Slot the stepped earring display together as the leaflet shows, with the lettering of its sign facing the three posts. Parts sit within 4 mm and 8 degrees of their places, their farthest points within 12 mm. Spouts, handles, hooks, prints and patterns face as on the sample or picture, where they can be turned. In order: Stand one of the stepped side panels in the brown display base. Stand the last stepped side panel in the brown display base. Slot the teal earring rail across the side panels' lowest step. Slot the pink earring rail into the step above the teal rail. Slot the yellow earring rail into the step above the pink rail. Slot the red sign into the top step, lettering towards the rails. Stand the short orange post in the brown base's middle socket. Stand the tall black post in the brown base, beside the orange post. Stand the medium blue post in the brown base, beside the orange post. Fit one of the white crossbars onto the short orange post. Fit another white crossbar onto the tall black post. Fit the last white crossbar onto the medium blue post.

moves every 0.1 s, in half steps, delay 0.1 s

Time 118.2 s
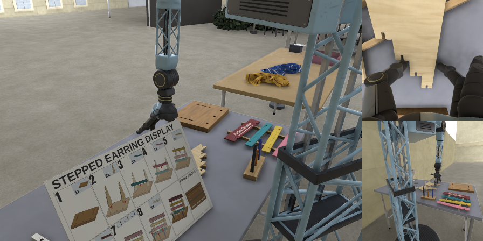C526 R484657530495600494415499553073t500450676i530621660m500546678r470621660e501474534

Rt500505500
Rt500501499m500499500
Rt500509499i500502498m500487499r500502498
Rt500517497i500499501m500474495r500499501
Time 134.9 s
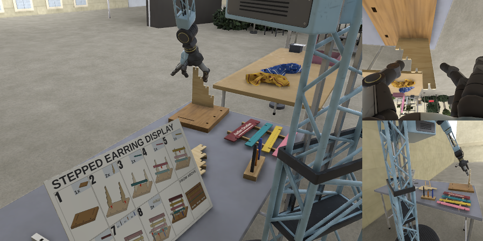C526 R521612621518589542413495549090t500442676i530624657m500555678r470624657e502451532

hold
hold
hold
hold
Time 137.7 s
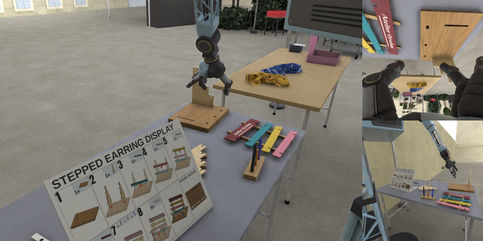C526 R541612567518589541413495550088t500443676i530624657m500554678r470624657e524451480

R473536418486506510500t500502500i500501500m500498500r500501500
R467542408484506512500t500505500i500500501m500493500r500500501
R465546402484506512500t500499500i500503498m500505500r500503498
R465546400482506512500m500504500
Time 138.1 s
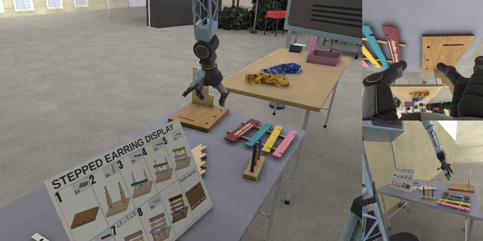C526 R535620549513594532416493554076t500448676i530624657m500547678r470624657e524450480

R465544398482506512500
R465544400482508512500
R465546400480508512500
R465546400480506512500
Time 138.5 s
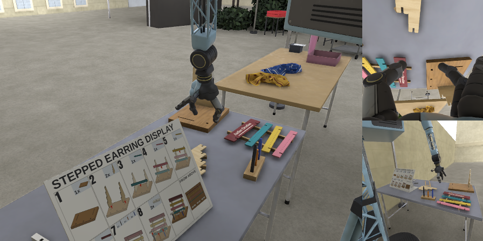C526 R527630526506598520419493559081t500447676i530625657m500551678r470625657e526452483

R465544402482506512500
R467542408482506512500
R471538416484506510500
R480532438488506508500
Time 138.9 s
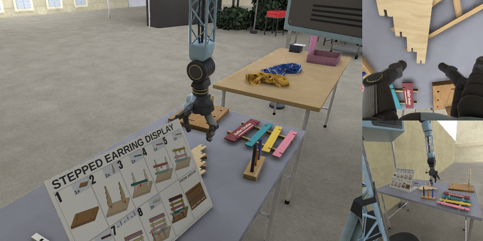C526 R520640506499600507422495563081t500447676i530625657m500551678r470625657e528458486

R486524460490504506500
R494514480
hold
hold
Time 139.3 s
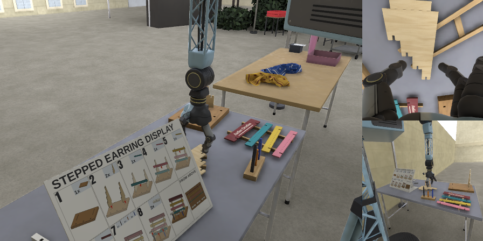C526 R517644498496600502424496565081t500447676i530625657m500551678r470625657e530461489

hold
hold
R502518506
R504534510500500498500
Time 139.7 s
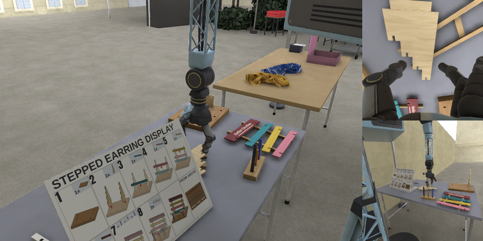C526 R517644498496600502424496565081t500447676i530625657m500551678r470625657e530462489

R506544508
R504544506t500502500m500498500
R504538502t500505500m500495500
R502528502
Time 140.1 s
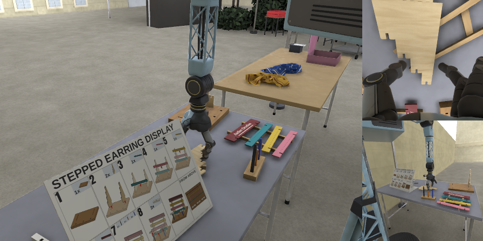C526 R518654500497600502424497565080t500448676i530625657m500551678r470625657e530471490

R500514500t500505500m500495500
R500504500t500505500m500495500
Rt500503500
R500500500500498500500t500509499i500497502m500486498r500497502
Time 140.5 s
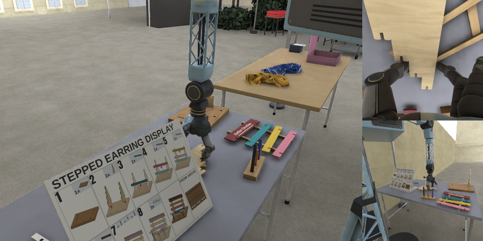C526 R518657500497600502424497565068t500453676i530625657m500545678r470625657e530473490

Rt500502500i500499500m500498500r500499500
Rt500505499i500499501m500493499r500499501
Rt500509499i500493505m500488498r500493505
Rt500508499m500488498
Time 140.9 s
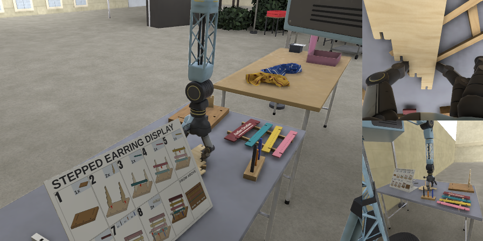C526 R518657500497600502423497564064t500455675i530624658m500542678r470624658e530473490

R500496500i500492506m500490499r500492506
R498474496498500502500t500505500i500492506m500493500r500492506
R494450492494500506500t500504500i500493505m500495500r500493505
R488430488488500510500t500503500i500493505m500496500r500493505
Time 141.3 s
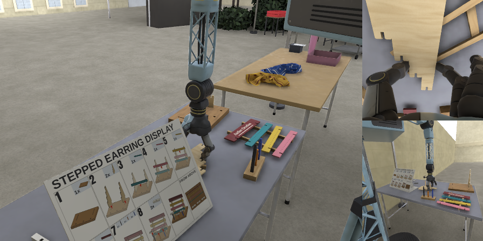C526 R517653499496600501423496564063t500456676i530613666m500542678r470613666e532468492

R484420482482500512500t500502500i500497502m500497500r500497502
R478418474480500514500i500502499r500502499
R472422466482500512500t500501500i500506496m500498500r500506496
R468434462494500504500i500507495r500507495
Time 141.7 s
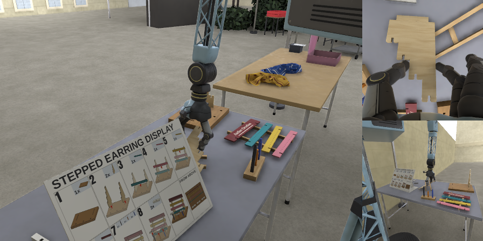C526 R513636494487599490424497565064t500455676i530610668m500542678r470610668e548454503

R466446460504500496500i500507495r500507495
R466460460510500490500t500506499m500490498
R476470472512500488500t500513498i500499501m500479496r500499501
R484474480514500486500t500521495i500493505m500468491r500493505
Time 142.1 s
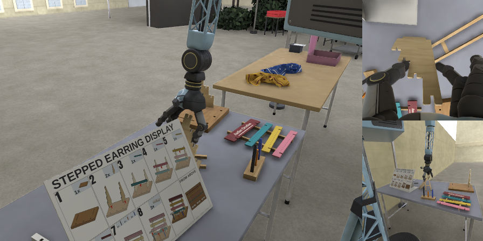C526 R506626486490599493424497565063t500455676i530617663m500542678r470617663e533443488

R488476482516500486500t500523495i500492506m500467490r500492506
R484474482518500486500t500524495i500492505m500467490r500492505
R482464480518500486500i500492505m500466490r500492505e431470378
R482450480518500486500i500492505r500492505
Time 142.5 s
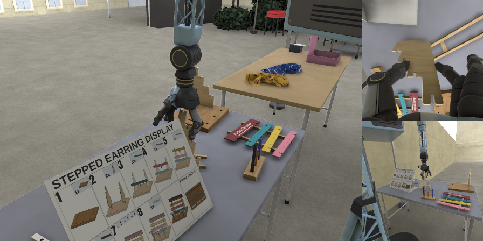C526 R503620483500600504424497565061t500457676i530609669m500540678r470609669e517437464

R484442482518500484500i500492505r500492505
R484420482514498486500i500493504r500493504
R488392488510498490500
R494374498e536394454
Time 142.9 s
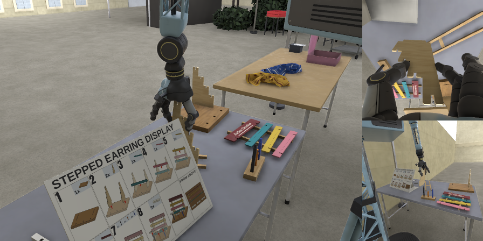C526 R500605479508599515423497564060t500457676i530600674m500540678r470600674e513423443

R502370500502500498500e554392478
R502372500i500498501r500498501e562392486
R498372502e568398488
R498380520502500498500e568412494
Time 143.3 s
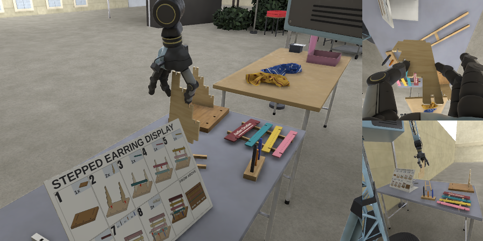C526 R500577478509598517423496564060t500457676i530598675m500540678r470598675e526399438

R502394544502498496500e562432504
R503446576504496494500e530478524
R501508604506496494500
R501550616508494494500
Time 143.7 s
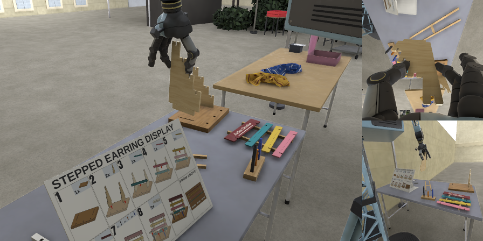C526 R500561490511597520422496562060t500457676i530597676m500540678r470597676e533394443

R501558618508494494500
R505558614510494496500
R505560612510494496500
R503562614510494496500
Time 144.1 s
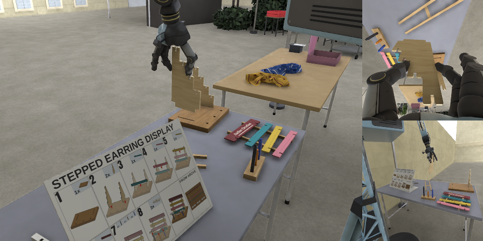C526 R500573515515596526419497559060t500457676i530597676m500540678r470597676e526409455

R501562614510492496500
R503562614510492496500
R505560612510494496500
R503562612510494496500
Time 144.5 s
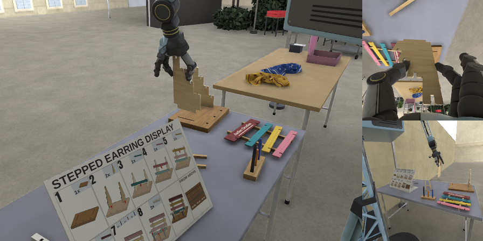C526 R501586540518593532417497555060t500457676i530597676m500540678r470597676e523427467

R503562614510494496500
R503562612510492496500
R503560612510492496500
R503558608508494498500
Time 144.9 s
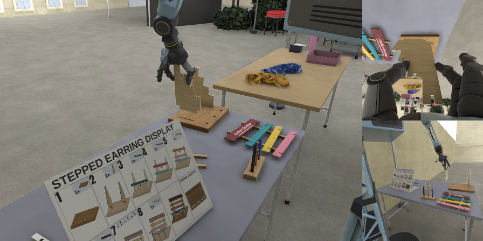C526 R501599564520590538414497551060t500457676i530597676m500540678r470597676e524448479

R503556600508494498500
R503546576508494498500
R500534550506496498500
R498522524
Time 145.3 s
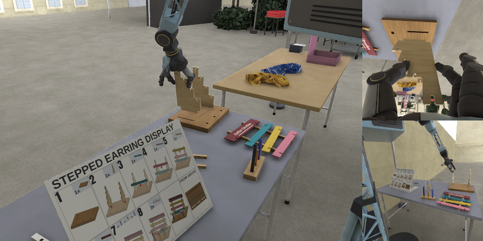C526 R502609583521588543412498548060t500457676i530597676m500540678r470597676e527465487

R502516508
R502510502
R500508500
R498508498
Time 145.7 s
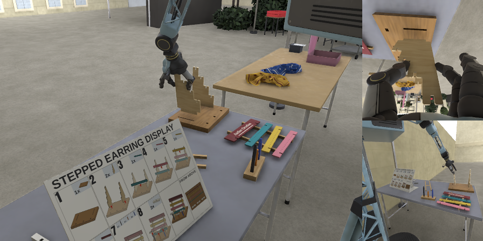C526 R502612586521588544412497548060t500457676i530597676m500540678r470597676e528468487

R500510498
R500506500
hold
hold
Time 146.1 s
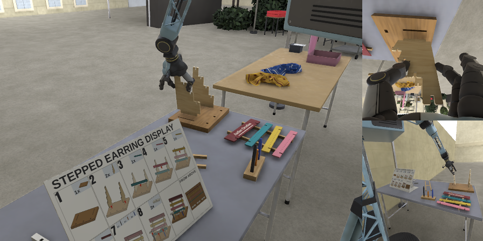C526 R502614585521587544412497548060t500457676i530597676m500540678r470597676e527470487

hold
hold
R500498500498500502500
R500498500494500504500
R502498502492500504500
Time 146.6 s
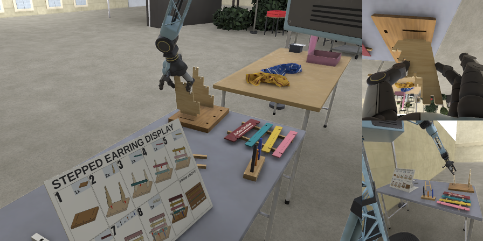C526 R501614585520589542412497548060t500457676i530597676m500540678r470597676e529469489

R500500502492500504500
R500500500492500504500
R500498500492500504500
R500498502492500504500
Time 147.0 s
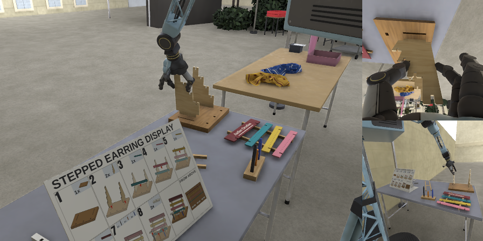C526 R501614585517591537412497548060t500457676i530597676m500540678r470597676e533468493

R500500500492500504500
R500500500492500504500
R500498500492500504500
R500498502492500506500
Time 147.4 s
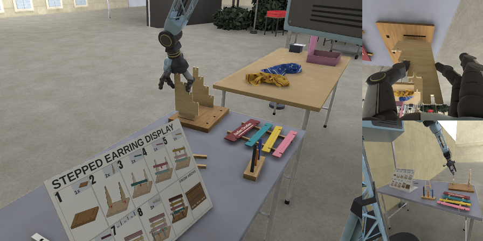C526 R501614586515594532412498548060t500457676i530597676m500540678r470597676e538467497

R502500502492500506500
R502504500494500502500
R500506500
hold
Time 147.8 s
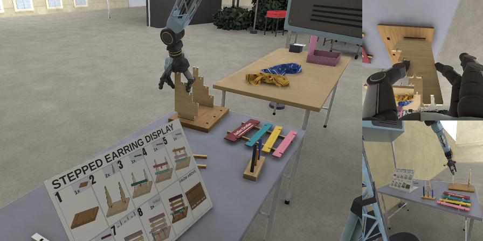C526 R501615586513595528412498548060t500457676i530597676m500540678r470597676e541468500

R500502500
hold
hold
R500498500
hold
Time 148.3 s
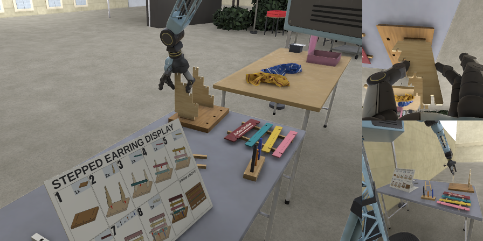C526 R501615586513595528412498548060t500457676i530597676m500540678r470597676e541468500

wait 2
R498500498
R496500494
R498502492
R500506494
